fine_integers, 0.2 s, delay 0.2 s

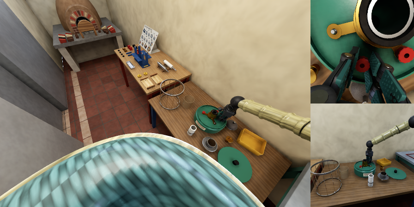R 830 -90 814, -1 1 -100, 96 27 -1, 22. Base. Camera 107 48 1621, 46 40 -79, 66 -75 0
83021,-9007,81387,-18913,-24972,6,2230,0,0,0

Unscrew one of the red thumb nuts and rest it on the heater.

83034,-8989,80892,-18980,-25001,-69,1463,3,0,1
